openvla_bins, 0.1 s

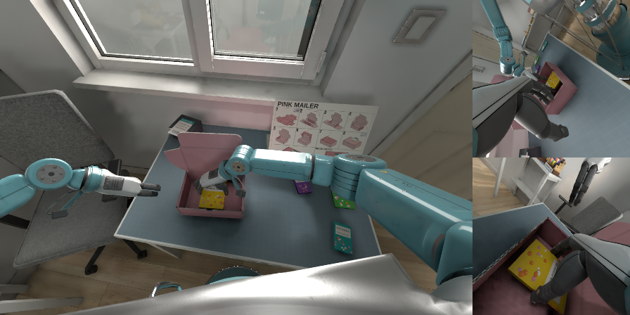R -87 131 657, 0 61 79, -100 -5 4, 85, tips 15 -3 125, 21 97 126, 5 98 125. L -299 110 553, 0 29 96, -100 -3 1, 62, tips 15 -8 125, 21 -86 125, 4 -85 125. Base. Camera 654, 0 -60 -80

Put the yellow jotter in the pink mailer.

128 132 133 128 128 128 186 128 128 128 128 128 128 128 128 128 128 128 128 128 128 128 165 128 128 128 128 128 128 128 128 128 128 128 128
